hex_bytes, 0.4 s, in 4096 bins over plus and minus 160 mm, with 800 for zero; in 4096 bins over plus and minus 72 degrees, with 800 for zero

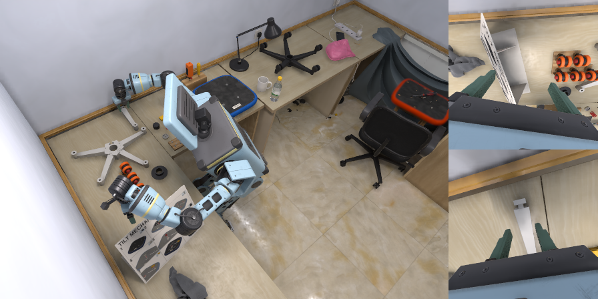R -578 1495 1432, -6 100 7, 79 1 61, 48. L -332 1252 575, 0 100 0, -38 0 92, 110. Base. Camera 2333, 6 80 60, 100 -7 0

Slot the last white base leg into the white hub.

7BE81C9267FF8008088F4800800800800800800000800800800
